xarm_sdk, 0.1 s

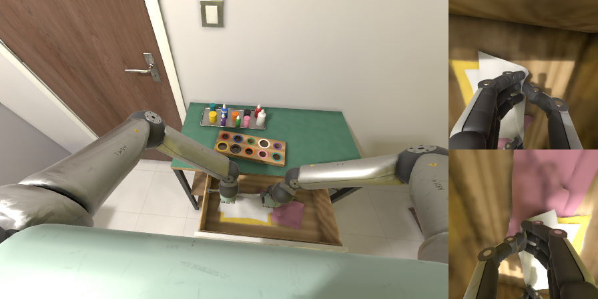R 406 -183 682, 24 0 -97, -97 1 -24, 1, tips 0 -7 143, 23 6 146, 0 12 147, -23 6 145. L 409 8 681, 24 -1 -97, 97 -1 24, 0, tips 0 7 144, 23 -6 145, 0 -11 147, -23 -5 145. Base. Head 5 56. Camera 125 5 1491, 55 5 -83, 9 -100 0
right.set_servo_cartesian([405.9, -183.4, 682.2, -165.8, 0.1, -90.5])
right.set_gripper_position(8)
right.move_thumb(0.0, -7.3, 143.5)
right.move_index(23.0, 5.6, 145.5)
right.move_middle(0.0, 11.6, 146.8)
right.move_ring(-23.0, 6.0, 144.8)
left.set_servo_cartesian([409.3, 7.8, 680.8, 165.9, 0.1, 89.3])
left.set_gripper_position(2)
left.move_thumb(0.0, 7.0, 143.6)
left.move_index(23.0, -6.1, 144.7)
left.move_middle(0.0, -11.0, 147.1)
left.move_ring(-23.0, -5.2, 145.5)
base.move(0.0, 0.0, 0.0)
head.move(5.1, 56.0)

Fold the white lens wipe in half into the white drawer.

right.set_servo_cartesian([414.8, -183.3, 673.4, -164.4, 0.3, -90.5])
right.set_gripper_position(0)
right.move_thumb(0.0, -3.3, 142.2)
right.move_index(23.0, 5.1, 145.5)
right.move_middle(0.0, 6.9, 145.5)
right.move_ring(-23.0, 5.7, 144.6)
left.set_servo_cartesian([418.4, 7.9, 671.1, 163.9, 0.4, 89.3])
left.set_gripper_position(4)
left.move_thumb(0.0, 2.1, 141.6)
left.move_index(23.0, -6.0, 144.6)
left.move_middle(0.0, -5.0, 145.1)
left.move_ring(-23.0, -5.0, 145.0)
